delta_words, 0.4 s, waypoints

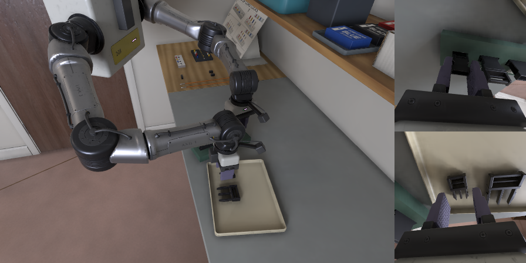R 73 605 506, 0 100 0, 20 0 -98, 41. L 134 568 678, -1 100 0, -89 0 -45, 28. Camera 642, -1 66 75, 100 2 0

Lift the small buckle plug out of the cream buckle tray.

R right 1 down 9 L down 5 away 1 tipright 1 close 10
